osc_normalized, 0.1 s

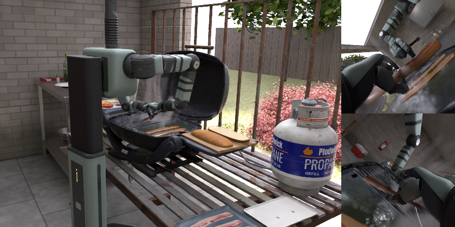R 351 54 313, 5 57 -82, 7 82 57, 44, tips 13 11 104, 20 68 106, 5 67 105, -8 34 56. L 404 57 304, -6 -82 -58, 6 57 -82, 18, tips 13 -17 91, 14 -58 92, 5 -38 54, -9 -36 48. Base. Camera -898 -1306 772, 71 67 -24, 69 -72 2

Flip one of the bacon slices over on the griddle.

[0.000, 0.004, -0.007, 0.009, 0.000, 0.001, -0.10, 0.000, 0.000, 0.000, 0.000, 0.000, 0.000, 0.000, 0.000, 0.000, 0.000, 0.000, 0.000, 0.000, 0.000, 0.000, 0.000, 0.000, 0.000, 0.92, 0.000, 0.000, 0.000, 0.000, 0.000, 0.000, 0.000, 0.000, 0.000, 0.000, 0.000, 0.000, 0.000, 0.000, 0.000]
